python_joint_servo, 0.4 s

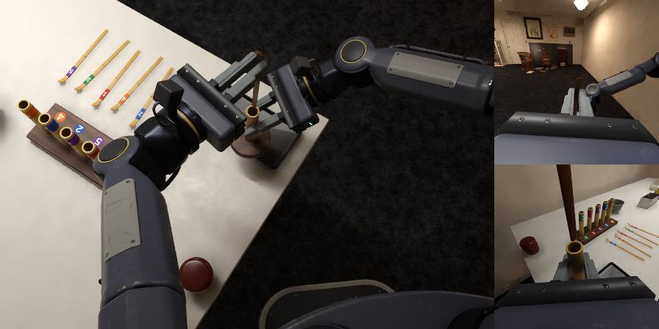R joints -12 69 26 66 27 47 79, 501 238 170, -22 87 -45, 97 26 3, 24. L joints 34 7 9 110 79 65 52, 494 230 377, 65 -76 -8, -76 -65 -4, 9. Torso joints 508. Camera 168 269 901, 33 -3 -94, -10 -100 0
right.servo_j([-0.214, 1.205, 0.456, 1.151, 0.478, 0.827, 1.386])
right.gripper.move(0.024)
left.servo_j([0.586, 0.115, 0.152, 1.924, 1.377, 1.130, 0.916])
left.gripper.move(0.009)
torso.move(0.508)

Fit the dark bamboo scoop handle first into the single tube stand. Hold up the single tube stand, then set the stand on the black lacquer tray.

right.gripper.move(0.000)
left.servo_j([0.604, 0.159, 0.137, 1.955, 1.392, 1.144, 0.830])
left.gripper.move(0.006)
